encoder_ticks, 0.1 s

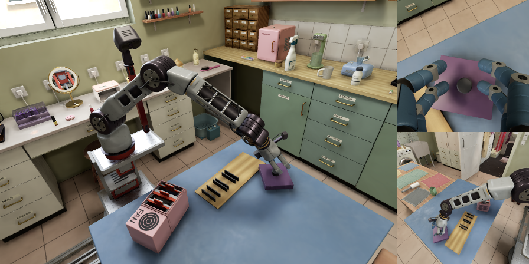R joints -29 50 73 37 35 28, 906 461 85, 21 51 -83, 90 -43 -4, 44, tips 18 -30 147, 18 30 147, -18 30 146, -18 -30 146. Torso joints 466. Base. Camera 1288 -168 725, -70 46 -56, 60 80 -9
1719,2615,2882,2470,2451,2369,44,18,-30,147,18,30,147,-18,30,146,-18,-30,146,466,0,0,2048

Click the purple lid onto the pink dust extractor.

1719,2619,2884,2475,2446,2361,44,18,-30,147,18,30,147,-18,30,146,-18,-30,146,466,0,0,2048
